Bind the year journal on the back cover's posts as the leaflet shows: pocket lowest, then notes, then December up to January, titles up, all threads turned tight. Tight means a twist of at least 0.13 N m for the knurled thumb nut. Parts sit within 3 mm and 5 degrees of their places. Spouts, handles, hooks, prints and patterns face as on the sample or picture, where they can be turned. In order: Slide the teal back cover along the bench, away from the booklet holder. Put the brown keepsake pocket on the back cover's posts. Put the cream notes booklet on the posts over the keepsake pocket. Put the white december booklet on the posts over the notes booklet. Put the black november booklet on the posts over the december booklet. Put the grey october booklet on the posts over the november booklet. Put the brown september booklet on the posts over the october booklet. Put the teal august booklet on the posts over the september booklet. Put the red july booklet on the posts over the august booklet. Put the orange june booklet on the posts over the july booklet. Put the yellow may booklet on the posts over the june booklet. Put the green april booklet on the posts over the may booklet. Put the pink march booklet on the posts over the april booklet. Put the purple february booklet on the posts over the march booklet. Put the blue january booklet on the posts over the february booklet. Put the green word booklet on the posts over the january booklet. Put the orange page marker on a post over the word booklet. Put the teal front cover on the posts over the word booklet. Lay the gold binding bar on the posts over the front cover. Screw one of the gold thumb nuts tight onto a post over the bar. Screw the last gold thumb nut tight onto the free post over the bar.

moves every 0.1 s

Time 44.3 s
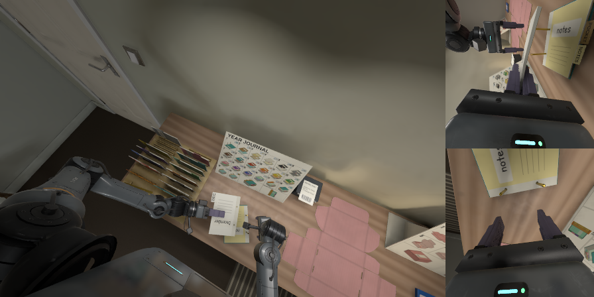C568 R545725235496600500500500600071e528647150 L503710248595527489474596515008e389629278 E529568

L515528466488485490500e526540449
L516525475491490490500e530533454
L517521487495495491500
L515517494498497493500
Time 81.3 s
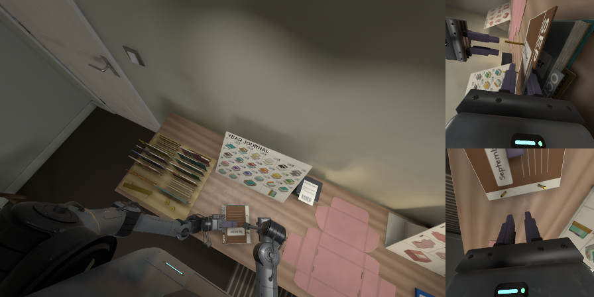C568 R545725234496600500501500600024e527646150 L518736238598519499481598500020e416651246 E529568

hold
L499500500
L495500500
L489500500
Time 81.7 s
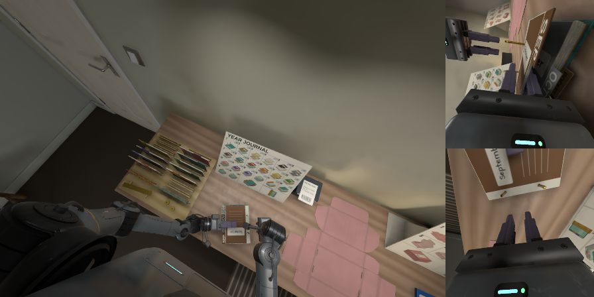C568 R545725234496600500501500600024e527646150 L517736238598519499481598500020e416651246 E529568

L479500500
L471499500
L465497502
L463493503502500499500
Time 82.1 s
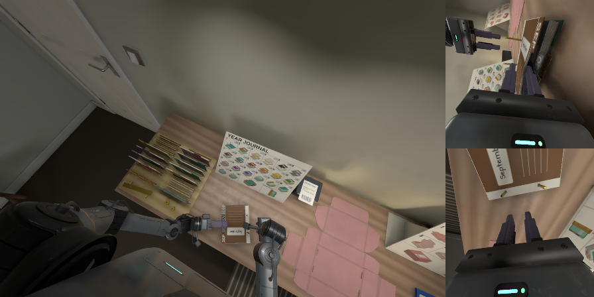C568 R545725234496600500501500600024e527646150 L504735238598519499481598501020e407648247 E529568

L468482505504501499500
L477471508507501499500e466482523
L485459513510502499500e466477531
L491450516511503499500e466472534
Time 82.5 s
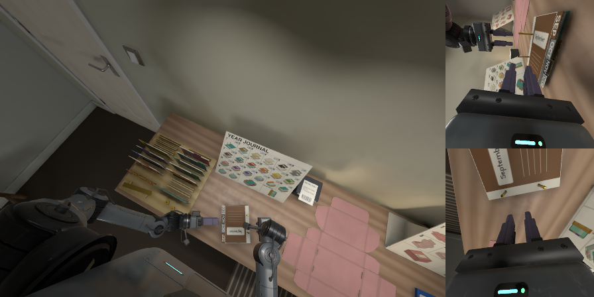C568 R545725234496600500501500600024e527646150 L494720243598518499482597513020e392640256 E529568

L493448520512504501500e469467537
L493453523514506503500
L490463529515510508500
L485473535515515514500
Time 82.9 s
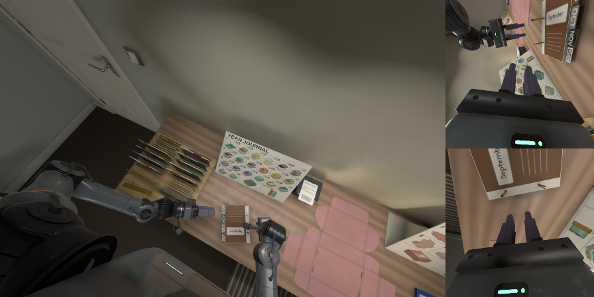C568 R545725234496600500501500600024e527646150 L490702254595529492476590536020e379624273 E529568

L480483543517519519500
L477491548518523523500
L476493551519525524500
L474493553520527523500
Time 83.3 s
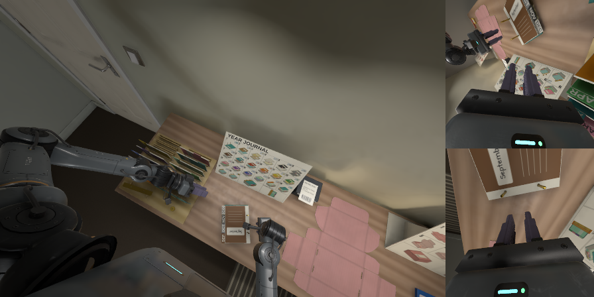C568 R545725234496600500501500600024e527646150 L480697275574563476468565569020e374602289 E529568

L473494553521528522500
L473494555521529522500
L473494555521531521500
L474495555522532520500e525491525
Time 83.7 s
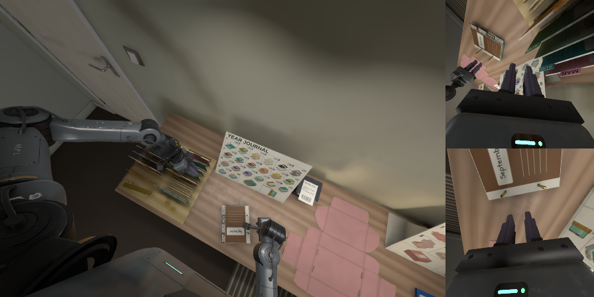C568 R545725234496600500501500600024e527646150 L467694299538589476491529595020e378593299 E529568

L476502550522533519500
L480511544521533518500
L485522532518530516500
L490530522514525513500
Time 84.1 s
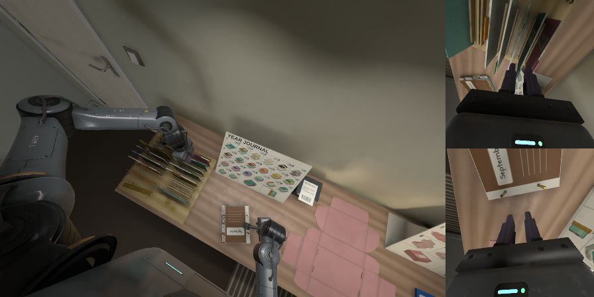C568 R545725234496600500501500600024e527647150 L459700316507600494533503594020e390593307 E529568

L495536513509517508500
L498537506505510505500
L499536502
L501535500e514515500
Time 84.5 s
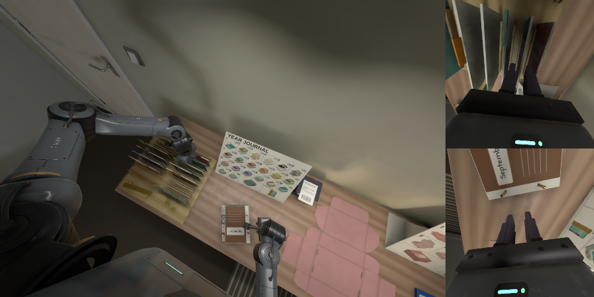C568 R545725234496600500501500600024e527646150 L458716319500600500545500589020e398601308 E529568

L501532500
L501526500
L500518500
L500511500
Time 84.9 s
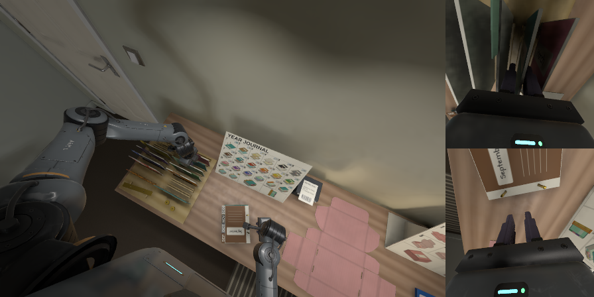C568 R545725234496600500501500600024e527646150 L458726319500600500545500590020e403606308 E529568

L500505500
hold
L500500500
hold
L500500500500501500493
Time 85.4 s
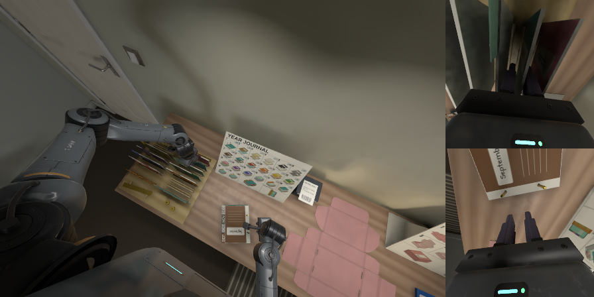C568 R545725234496600500501500600024e527646150 L458727319500600500545500589020e403607308 E529568

hold
hold
hold
L500500500500500500495
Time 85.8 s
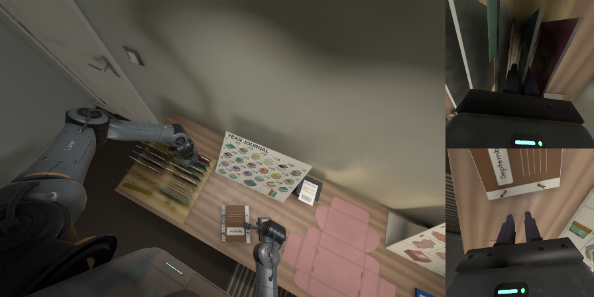C568 R545725234496600500501500600024e527646150 L458727319500600500545500589008e403607308 E529568

hold
L500500500500500500497
hold
L500499500
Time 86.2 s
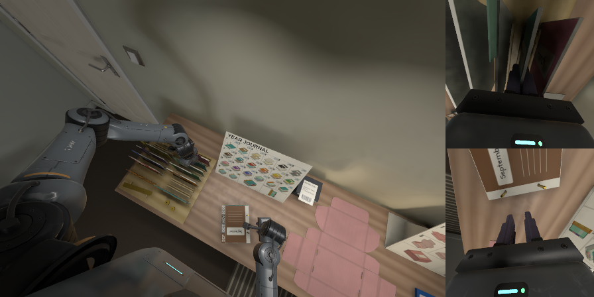C568 R545725234496600500501500600024e527646150 L458727319500600500545500589008e403607308 E529568

L500493500
L500485500
L500472501
L499460500
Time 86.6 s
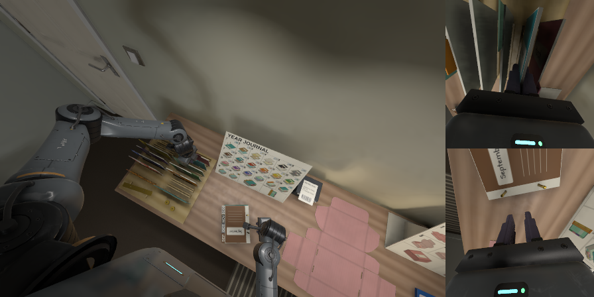C568 R545725234496600500501500600024e527646150 L458717319500600500545500589008e400603308 E529568

L500449500
L501443500499499500500e484472504
L503443497497496498500e484473502
L506446493494493495500e484476499
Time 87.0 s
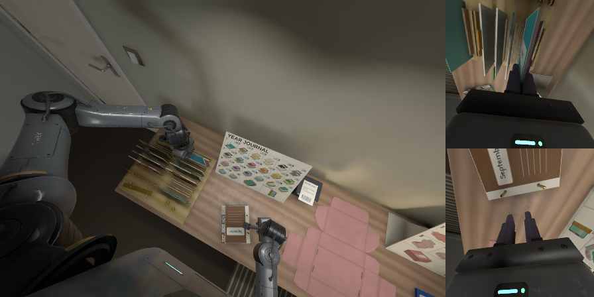C568 R545725234496600500501500600024e527646150 L459693318503600498542501591008e393592309 E529568

L512454485489487491500
L519462478484480487500
L527476469479475484500
L533490463475472482500
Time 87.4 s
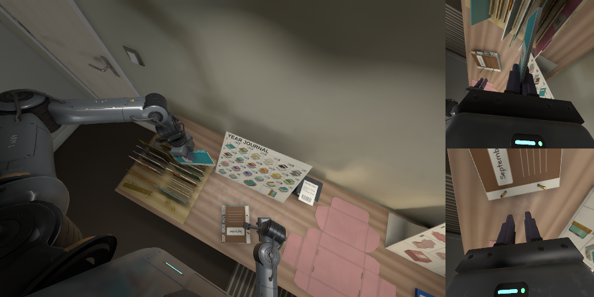C568 R545725234496600500501500600024e527646150 L468679307527594478513519597008e384586306 E529568

L537504458474472483500
L539513457475473484500
L540519456475475484500
L538522456476476484500e501528488
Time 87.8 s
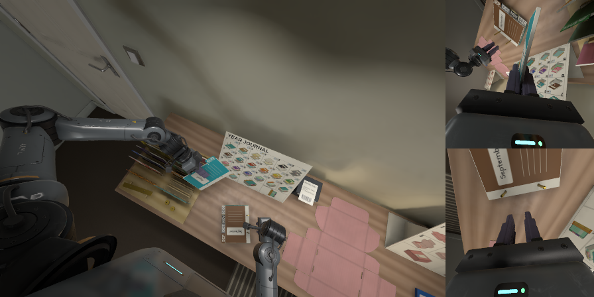C568 R545725234496600500501500600024e527646150 L485685288559571463486555582008e381594300 E529568

L534524456477476486500e503532486
L529526455478476488500e503537481
L523529454479476490500
L518530453480476491500
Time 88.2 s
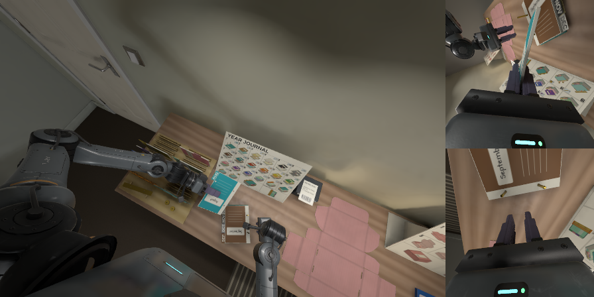C568 R545725234496600500501500600024e527646150 L497696268582548469473581552008e382610292 E529568

L515531453480476491500
L513532453481477491500
L513531454482478491500
L514531457483480490500
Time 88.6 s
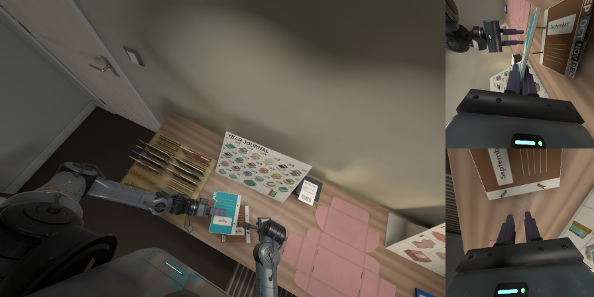C568 R545725234496600500501500600024e527647150 L503709249595529487473595517008e386629274 E529568

L515530464486484489500
L517527473490489489500
L517522485494494491500
L516518493497497492500
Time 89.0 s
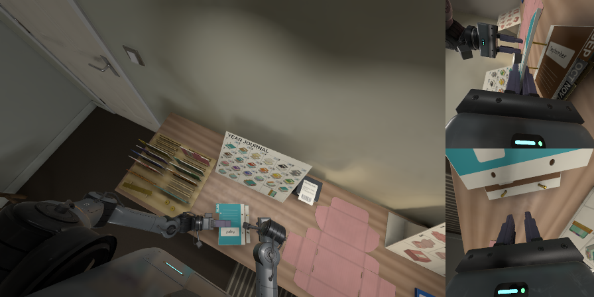C568 R545725234496600500501500600024e527646150 L511720239599512498488599501008e398644253 E529568

L511512498499499495500
L507507498500500497500
hold
L501501500
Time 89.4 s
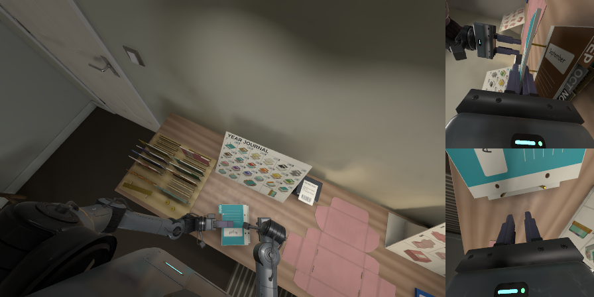C568 R545725234496600500501500600024e527646150 L513723238600508499492600500008e405648249 E529568

hold
hold
L506500500
L511501500
L512501500
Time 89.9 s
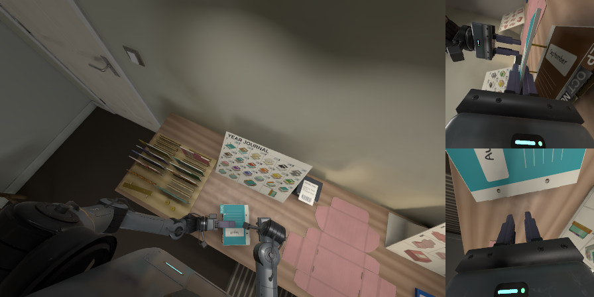C568 R545725234496600500501500600024e527646150 L516723238600508499492600500008e407648248 E529568

L508502500
L504503500
L501504500
L500506500
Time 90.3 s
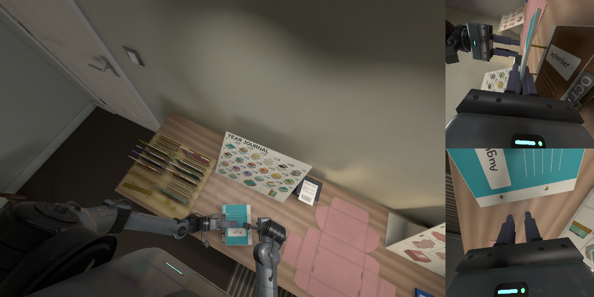C568 R545725234496600500501500600024e527646150 L518724238600508499492600500008e409649248 E529568

L500509499
L501510499500500503500
L500511500500500506500
L500512501500500507500e501500507
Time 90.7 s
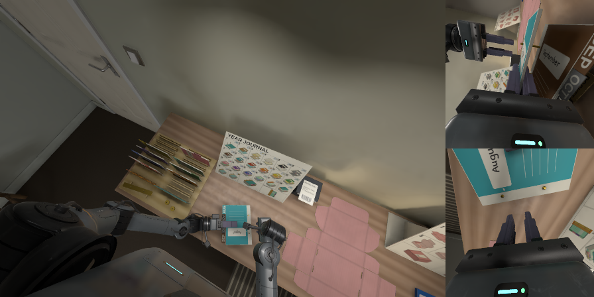C568 R545725234496600500501500600024e527646150 L518729238599513499487599500008e411650247 E529568

L501512500500500507500e503500506
L501513500
L500513500
L500508500
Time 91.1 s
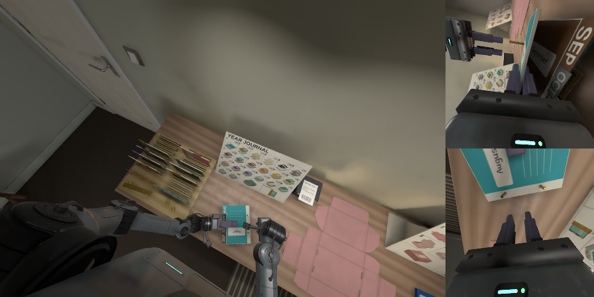C568 R545725234496600500501500600024e527647150 L519734238598518499482598500008e415650247 E529568

L500503500500500501500
hold
hold
L500500500500500500512
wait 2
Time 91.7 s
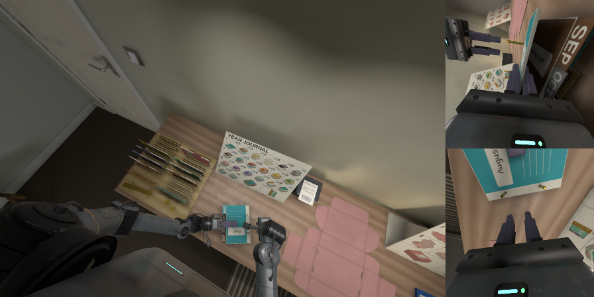C568 R545725234496600500501500600024e527646150 L518735238598519499481598500008e415650247 E529568

hold
hold
hold
L499500500
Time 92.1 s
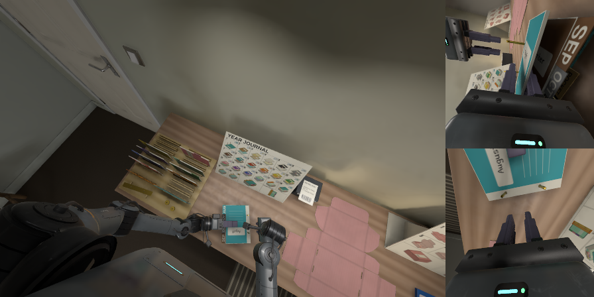C568 R545725234496600500501500600024e527646150 L518735238598519499481598500020e415650247 E529568

L495500500
L489500500
L478500500
L469499501
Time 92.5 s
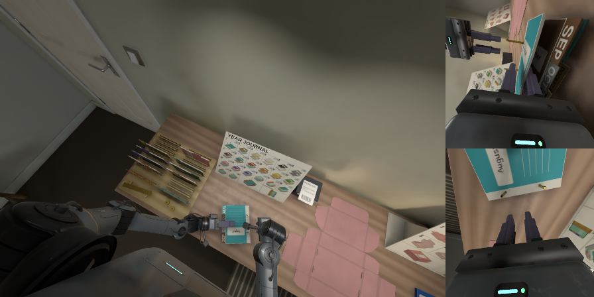C568 R545725234496600500501500600024e527646150 L513735238598519499481598500020e411650247 E529568

L464496502501500499500
L464491503502501499500
L469480506505501499500
L477468510508501499500e465480523
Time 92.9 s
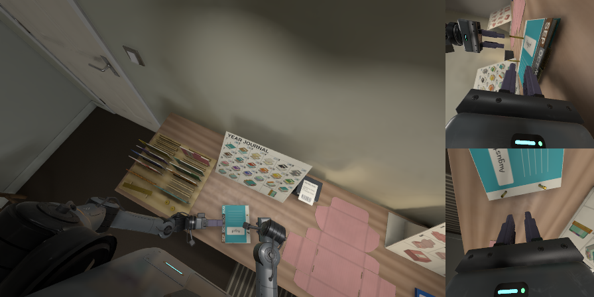C568 R545725234496600500501500600024e527646150 L498730240598519499481598504020e398644250 E529568

L485456513510502499500
L491448517512503499500
L489450519513504501500
L483456520513506504500
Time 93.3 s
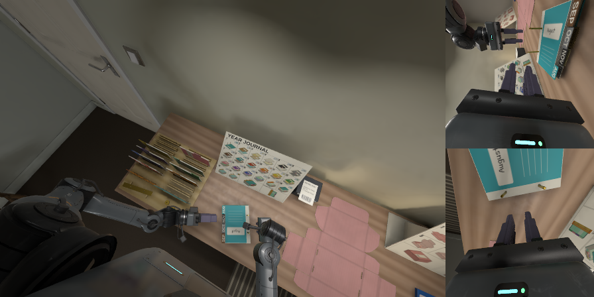C568 R545725234496600500501500600024e527646150 L492710247598520498481596522020e382632264 E529568

L473468524513509508500
L464479528513511511500
L457488530512514514500
L451494530512516516500
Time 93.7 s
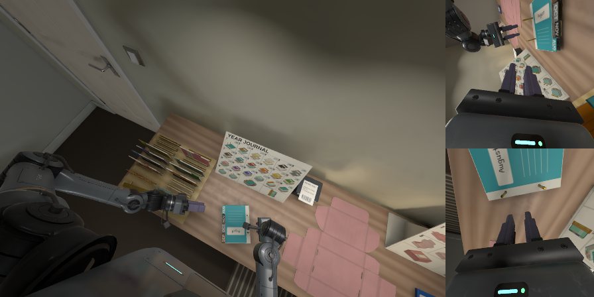C568 R545725234496600500501500600024e527646150 L477699258592537487472585544020e370610278 E529568

L449496532513517517500
L448496532514518517500
L448496533514518516500
L448496533514519515500
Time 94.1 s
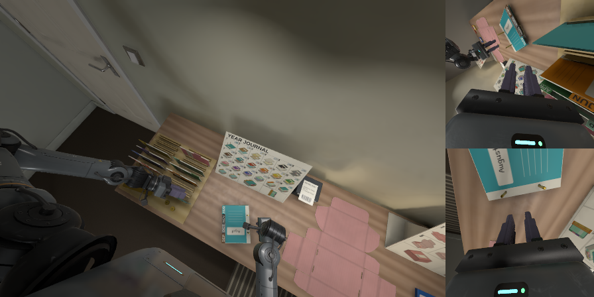C568 R545725234496600500501500600024e527646150 L454697273574563476467565569020e363587283 E529568

L447496534515520515500
L447495535515520515500
L447495535514521515500
L447495535514521515500
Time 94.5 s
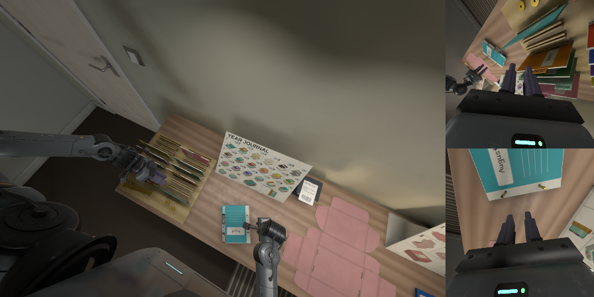C568 R545725234496600500501500600024e527646150 L430695288549583473480541589020e360574282 E529568

L448495536515522514500
L448497536516523514500
L452504534517525514500
L456512531517527514500
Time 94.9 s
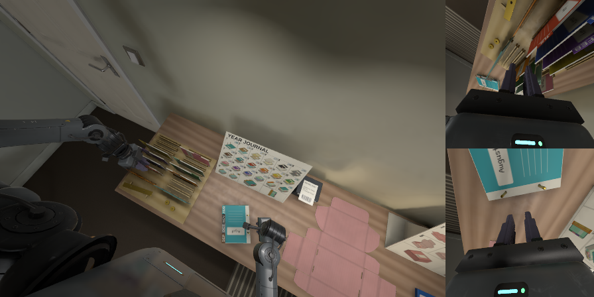C568 R545725234496600500501500600024e527646150 L407693303521596483508516598020e359568281 E529568

L466522525515527512500
L475531519513525511500
L485537512510518508500
L493538506506511505500
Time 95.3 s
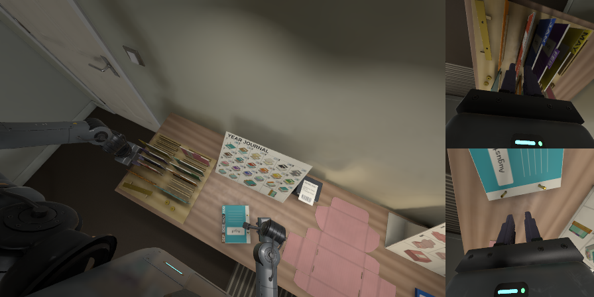C568 R545725234496600500501500600024e527646150 L395705312502600498541501591020e361575283 E529568

L498538503
L500537500501501501500e511527508
L500533499e511523508
L501527501
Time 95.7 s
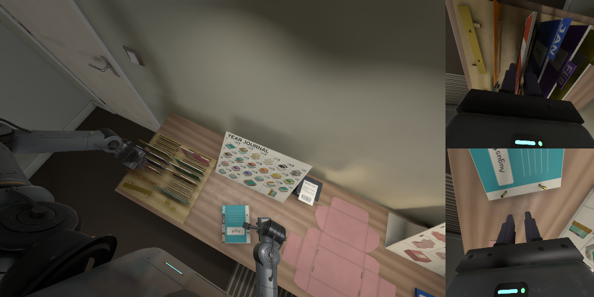C568 R545725234496600500501500600024e527647150 L394721313500600500545500589020e365587287 E529568

L500519500
L500511499
L500505500
hold
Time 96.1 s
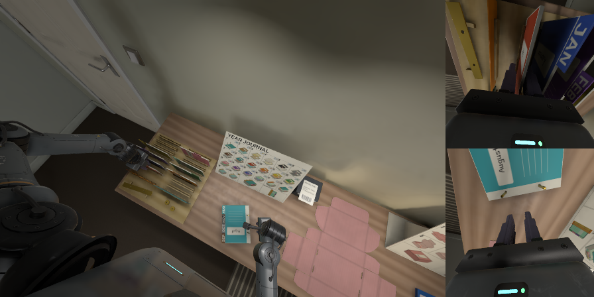C568 R545724234496600500501500600024e527646150 L394727313500600500545500589020e367591287 E529568

hold
hold
L500500500500500500493
hold
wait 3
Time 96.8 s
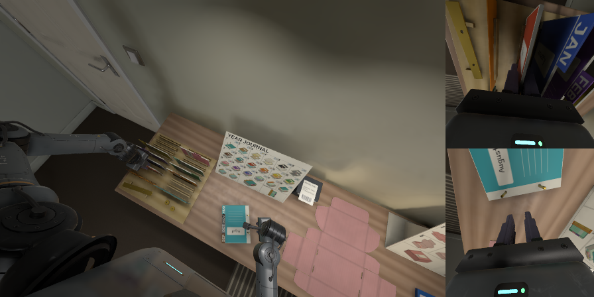C568 R545725234496600500501500600024e527646150 L394727313500600500545500589013e367591287 E529568

L500500500500500500495
hold
L500500500500500500497
hold
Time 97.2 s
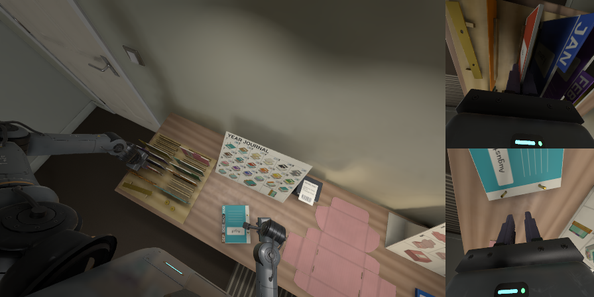C568 R545725234496600500501500600024e527646150 L394727313500600500545500589008e367591287 E529568

hold
L500496500
L500490500
L499478501
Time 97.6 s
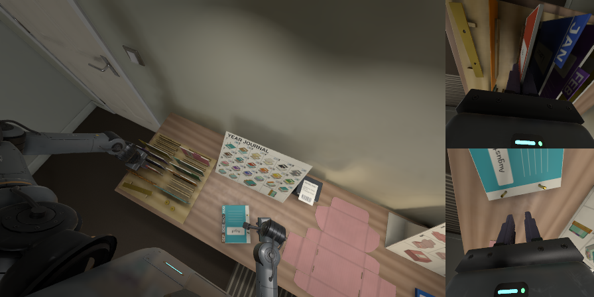C568 R545724234496600500501500600024e527646150 L394723313500600500545500589008e366590287 E529568

L500465501
L500453501
L500445499
L503443499499499499500
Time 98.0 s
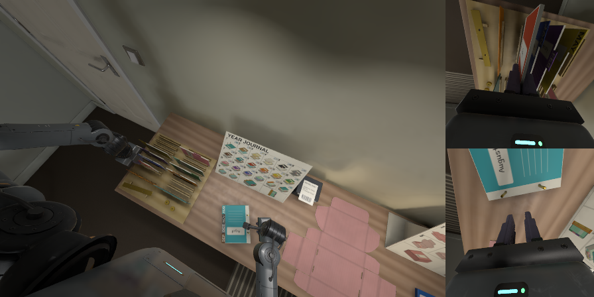C568 R545725234496600500501500600024e527646150 L394702313500600500545500589008e361575283 E529568

L509445497497496497500
L520451492493492494500
L532460487489487491500
L544470484486482488500
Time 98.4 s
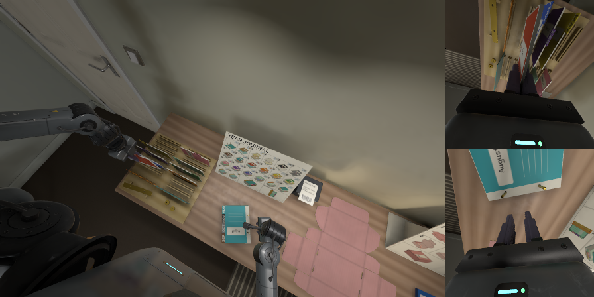C568 R545725234496600500501500600024e527646150 L405681309511599490531506595008e357563278 E529568

L554479481483479486500
L559488479482480487500
L561496479483482488500
L560503480485484490500
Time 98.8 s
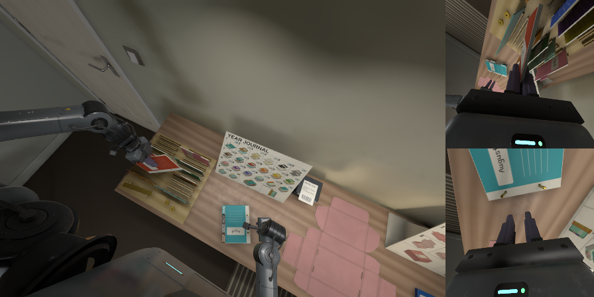C568 R545724234496600500501500600024e527646150 L431677300535590472505527596008e359568282 E529568

L560508480487485491500
L560511480488486491500
L559512480487487492500
L559512480487488492500e518532515
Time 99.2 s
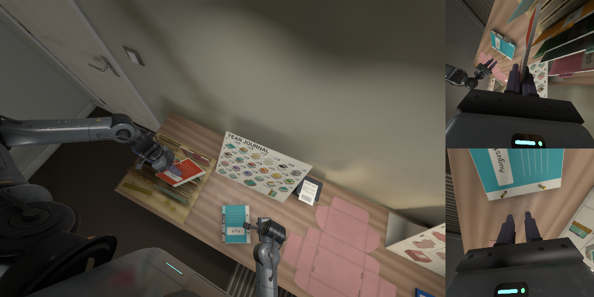C568 R545724234496600500501500600024e527646150 L457682291552578465490546588008e365582288 E529568

L560511481488488492500
L558511482488487492500
L557512480487487492500
L553513477486486492500
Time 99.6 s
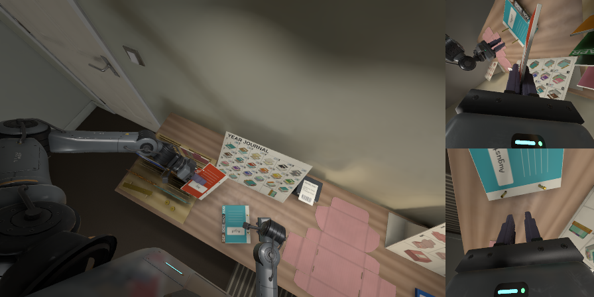C568 R545725234496600500501500600024e527646150 L483687282568563462481565574008e375598293 E529568

L545517473486484492500
L534521467485482492500
L525525460483479493500
L518529456481477493500
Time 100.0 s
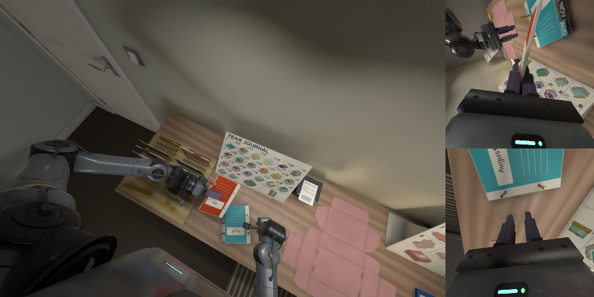C568 R545725234496600500501500600024e527647150 L498697266584546470472583548008e380615286 E529568

L514531454481477492500
L513531455482478491500
L513531456483479490500e516540448
L513530460485482489500
